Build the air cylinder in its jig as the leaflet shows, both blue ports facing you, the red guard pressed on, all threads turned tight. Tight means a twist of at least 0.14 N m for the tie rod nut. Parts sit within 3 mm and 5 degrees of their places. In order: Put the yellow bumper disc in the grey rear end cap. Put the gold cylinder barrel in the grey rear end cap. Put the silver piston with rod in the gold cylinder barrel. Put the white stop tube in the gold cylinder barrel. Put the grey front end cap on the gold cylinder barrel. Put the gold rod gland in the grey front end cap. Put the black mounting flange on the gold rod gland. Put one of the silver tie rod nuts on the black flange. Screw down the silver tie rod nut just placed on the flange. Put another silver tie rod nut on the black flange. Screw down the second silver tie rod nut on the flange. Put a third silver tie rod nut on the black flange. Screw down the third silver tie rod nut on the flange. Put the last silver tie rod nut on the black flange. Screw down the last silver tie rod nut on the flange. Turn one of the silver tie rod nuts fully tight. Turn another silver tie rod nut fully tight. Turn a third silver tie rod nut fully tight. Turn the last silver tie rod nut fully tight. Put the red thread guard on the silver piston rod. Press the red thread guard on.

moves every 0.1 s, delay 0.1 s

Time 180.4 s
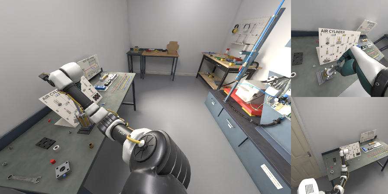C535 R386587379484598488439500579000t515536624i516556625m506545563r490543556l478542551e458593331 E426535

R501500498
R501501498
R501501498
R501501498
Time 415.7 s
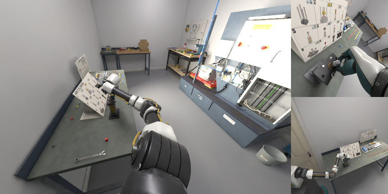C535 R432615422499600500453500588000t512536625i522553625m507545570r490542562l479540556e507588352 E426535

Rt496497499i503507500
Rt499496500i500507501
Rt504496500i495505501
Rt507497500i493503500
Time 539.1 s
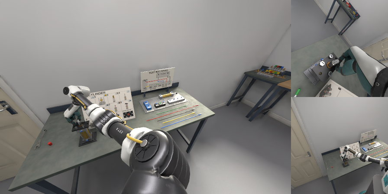C535 R381628367500600500426500433001t514535625i517557626m507545570r490541563l478541556e453588331 E426535

Rt502496500
Rt497497500i503502500
Rt491500500i508499500
Rt488504500i511496500
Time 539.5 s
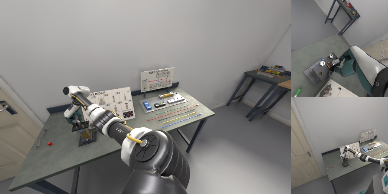C535 R381628367500600500426500433008t514531625i517562626m507545570r490541563l478541556e453588331 E426535

Rt490506500i509495500
Rt498508499i503493499
Rt506510499i497490498
Rt510512498i494487497
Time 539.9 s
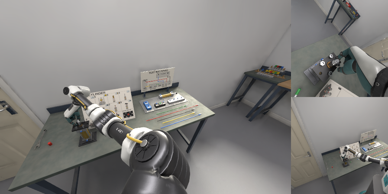C535 R381628367500600500426500433000t503536625i528556626m507545570r490541563l478541556e453588331 E426535

Rt511507499i495492498
hold
Rt510507498
Rt510509497i497492496
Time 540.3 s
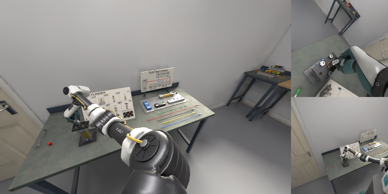C535 R380628367500600500426500433000t508537625i523554626m507545570r490541563l478541556e453588331 E426535

Ri496491496
Rt510511496i496490495
hold
Rt509513495i498489495
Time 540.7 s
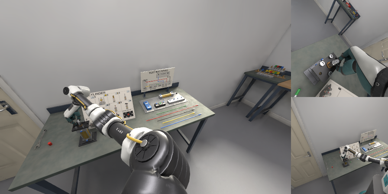C535 R381628367500600500426500433001t511535625i519556626m507545570r490541563l478541556e453588331 E426535

Ri499488496
Rt503500500i498501500
Rt502497500i499503500
Rt501495500i500504500
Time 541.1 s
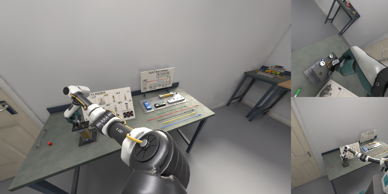C535 R381628367500600500426500433002t515534625i516558626m507545570r490541563l478541556e453588331 E426535

Rt498497500i502503500
Rt493499500i506501500
Rt489503500i510497500
Rt489506500i510495500
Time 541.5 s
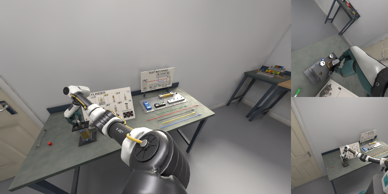C535 R381628367500600500426500433008t512531625i520562626m507545570r490541563l478541556e453588331 E426535

Rt494507499i505494499
Rt502509499i499491498
Rt509511498i495488497
Rt510511498i494488496
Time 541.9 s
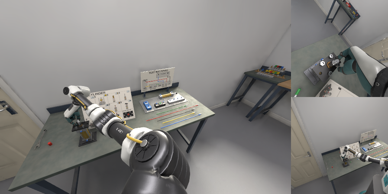C535 R381628367500600500426500433000t505539624i526554625m507545570r490541563l478541556e453588331 E426535

Rt510507499i496492497
Rt511507499i497493497
Rt511508498i497492497
hold
